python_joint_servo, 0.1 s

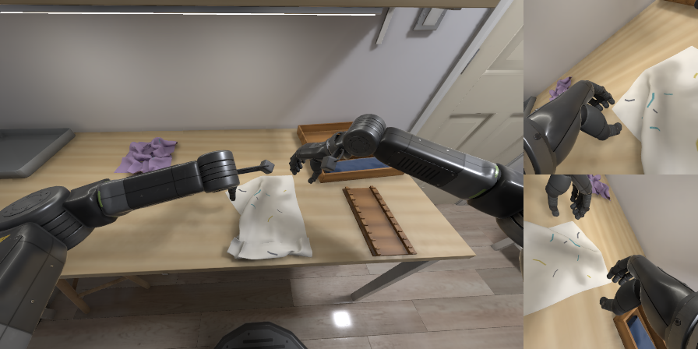R joints 91 51 -80 103 78 -57 9, 558 -160 84, 3 0 -100, 72 69 2, 40, tips 15 19 124, 21 75 125, 4 75 125, -12 75 122, -28 77 109. L joints 84 27 -78 110 39 -97 85, 530 65 57, 3 0 -100, -99 -17 -3, 41, tips 15 -19 124, 21 -75 126, 4 -75 125, -13 -74 122, -27 -77 110. Torso joints 177. Base. Head -3 36. Camera 167 -6 498, 69 -4 -72, -5 -100 1
right.servo_j([1.588, 0.885, -1.391, 1.789, 1.370, -0.992, 0.152])
right.gripper.move(0.040)
right.move_thumb(0.015, 0.019, 0.124)
right.move_index(0.021, 0.075, 0.125)
right.move_middle(0.004, 0.075, 0.125)
right.move_ring(-0.012, 0.075, 0.122)
right.move_little(-0.028, 0.077, 0.109)
left.servo_j([1.462, 0.473, -1.366, 1.925, 0.674, -1.690, 1.484])
left.gripper.move(0.041)
left.move_thumb(0.015, -0.019, 0.124)
left.move_index(0.021, -0.075, 0.126)
left.move_middle(0.004, -0.075, 0.125)
left.move_ring(-0.013, -0.074, 0.122)
left.move_little(-0.027, -0.077, 0.110)
torso.move(0.177)
base.move(0.000, 0.000, 0.000)
head.move(-0.053, 0.629)

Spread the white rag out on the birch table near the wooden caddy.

right.servo_j([1.616, 0.872, -1.422, 1.752, 1.375, -0.971, 0.151])
right.move_thumb(0.015, 0.020, 0.124)
right.move_index(0.021, 0.076, 0.125)
right.move_middle(0.004, 0.074, 0.125)
left.servo_j([1.436, 0.448, -1.381, 1.864, 0.642, -1.683, 1.512])
left.move_middle(0.004, -0.074, 0.125)
left.move_ring(-0.014, -0.075, 0.122)
torso.move(0.176)
head.move(-0.053, 0.631)
